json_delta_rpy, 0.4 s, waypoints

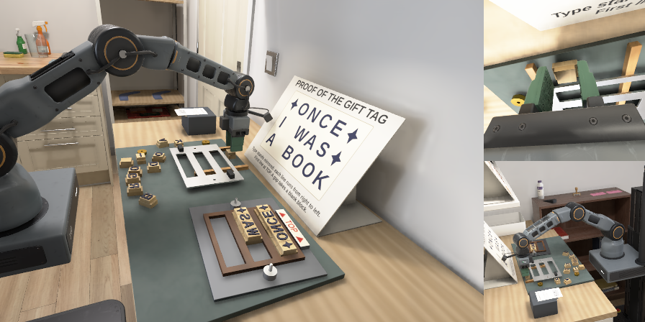R 637 121 53, 0 0 -100, -4 -100 0, 34. Base. Camera 303 -653 421, 38 81 -45, 92 -39 8

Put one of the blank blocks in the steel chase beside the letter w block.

{"arm": {"position": {"x": -0.2, "y": 0.1, "z": -15.4}, "grip": 0.19}, "base": {"forward": 0.2, "left": 0.0, "turn_left": 0.0}}
